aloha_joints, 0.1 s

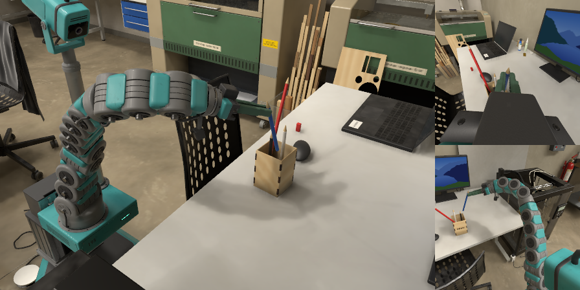R joints -14 9 11 7 38 28 -49, 687 180 1036, 47 81 -36, 85 -52 -6, 8. Torso joints 201. Camera 1048 -509 1443, -49 68 -55, 81 59 0
[-0.246, 0.163, 0.196, 0.114, 0.665, 0.492, -0.861, 0.10, 0.201]

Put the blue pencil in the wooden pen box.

[-0.247, 0.161, 0.196, 0.122, 0.662, 0.486, -0.867, 0.00, 0.201]
